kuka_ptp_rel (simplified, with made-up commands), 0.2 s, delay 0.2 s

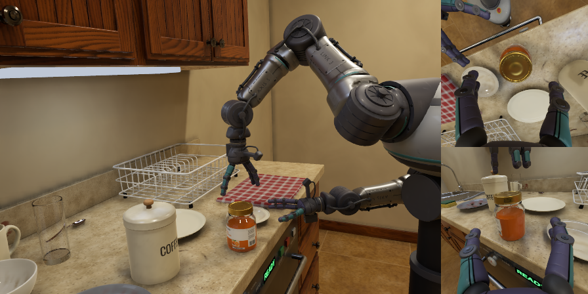R joints 30 -8 99 72 31 0 -93, 235 254 78, 21 98 -7, 98 -21 0, 83, tips 0 -50 96, 8 49 97, -8 49 97. L joints 132 -5 -49 121 60 -44 -157, 244 344 153, 0 0 -100, -33 94 0, 83, tips 0 50 96, 8 -49 97, -8 -49 97. Torso joints 456. Camera -458 602 408, 94 -29 -21, -30 -95 -6

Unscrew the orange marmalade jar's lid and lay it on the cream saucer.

R: PTP_REL {A1 0.00, A2 -0.05, A3 -0.21, A4 -0.38, A5 0.02, A6 -0.39, A7 0.02}
L: PTP_REL {A1 -1.49, A2 4.66, A3 4.37, A4 -0.64, A5 1.70, A6 6.07, A7 -1.81}
L: GRIP(76.1)
L: SET_thumb({thumb_x 0.0, thumb_y -1.6, thumb_z 0.2})
L: SET_index({index_x 0.0, index_y 1.7, index_z 0.2})
L: SET_middle({middle_x 0.0, middle_y 1.8, middle_z 0.3})
SET_torso({t1 1.5})
